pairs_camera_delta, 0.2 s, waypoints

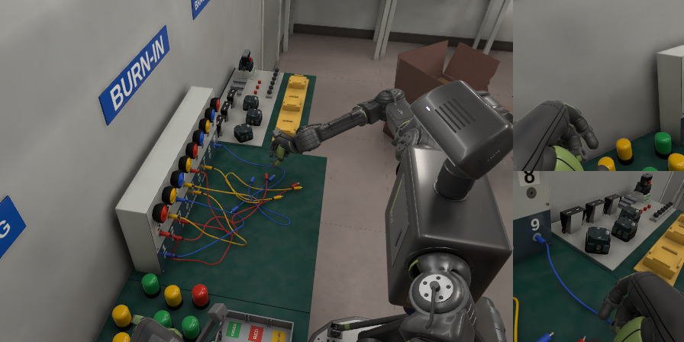R 53 -36 1450, -44 71 56, -14 -67 73, 11, tips 17 28 107, 18 65 108, 6 44 74, -10 40 66, -22 39 60. L -198 323 821, -12 25 96, 91 42 1, 10, tips 18 -30 106, 18 -65 108, 6 -44 74, -10 -40 67, -21 -39 59. Base. Camera 1030, 1 -74 -67

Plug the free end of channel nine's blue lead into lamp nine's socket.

R: position x=-27 y=+23 z=-34 rotation rx=+0.5 ry=-4.5 rz=-5.5 grip=-3 thumb thumb_x=+0 thumb_y=+2 thumb_z=-2 index index_x=+0 index_y=-4 index_z=-2 middle middle_x=+0 middle_y=+0 middle_z=-1 ring ring_x=+0 ring_y=+0 ring_z=-1 little little_x=+0 little_y=+0 little_z=-1 | L: position x=+0 y=+0 z=+0 grip=+1 thumb thumb_x=+0 thumb_y=+0 thumb_z=+0 index index_x=+0 index_y=+0 index_z=+0 middle middle_x=+0 middle_y=+0 middle_z=+0 ring ring_x=+0 ring_y=+0 ring_z=+0 little little_x=+0 little_y=-1 little_z=+0 | base forward=+0 left=+0 turn_left=+0.0
